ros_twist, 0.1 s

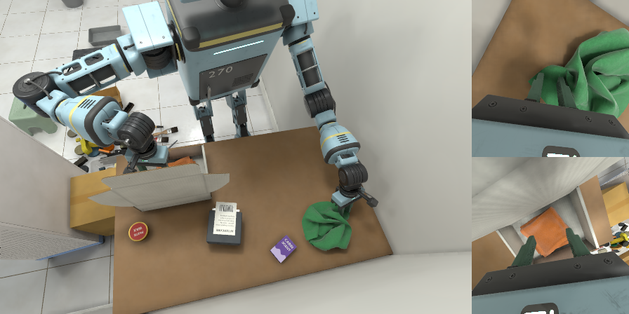R 352 -382 196, 15 -8 -99, -43 -90 1, 60. L 707 232 16, 45 3 -89, 6 -100 -1, 27. Base. Camera 694 -274 901, -38 20 -90, 39 92 4

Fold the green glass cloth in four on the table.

right_twist: {linear: {x: 0.000, y: 0.000, z: 0.000}, angular: {x: 0.00, y: 0.00, z: 0.00}}
right_gripper: {position: 0.060}
left_twist: {linear: {x: 0.000, y: 0.000, z: 0.000}, angular: {x: 0.00, y: 0.00, z: 0.00}}
left_gripper: {position: 0.027}
cmd_vel: {linear: {x: 0.000, y: 0.000}, angular: {z: 0.00}}
